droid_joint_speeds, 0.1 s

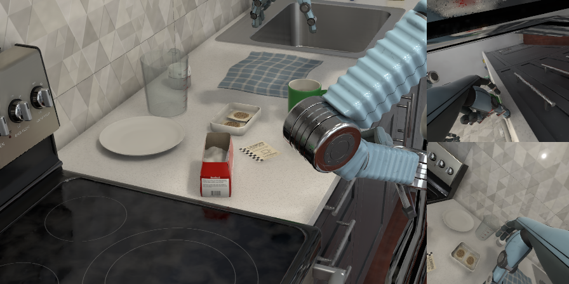R joints 57 64 -50 141 39 -92 81, 454 -127 1170, 0 0 -100, 100 0 0, 108, tips 16 23 126, 25 155 127, 7 155 127, -11 156 122, -28 156 103. L joints 42 47 -124 124 -69 -65 38, 255 12 927, 91 3 -42, -1 100 5, 20, tips 29 -76 127, 26 -155 127, 7 -69 81, -9 -63 71, -20 -60 62. Torso joints 548. Camera -54 1335 1684, 38 -80 -47, -91 -42 -3

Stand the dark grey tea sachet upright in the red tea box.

[0.01, 0.01, 0.02, 0.00, 0.03, 0.00, -0.01, 0.00, 0.000, 0.000, 0.000, 0.000, 0.000, 0.000, 0.000, 0.000, 0.000, 0.000, 0.000, 0.000, 0.000, 0.000, 0.000, 0.37, 0.12, -0.05, 0.36, 0.36, 0.00, -0.08, 0.96, 0.000, 0.000, 0.000, 0.000, 0.000, 0.000, 0.000, 0.000, 0.000, 0.000, 0.000, 0.000, 0.000, 0.000, 0.000, -0.007]
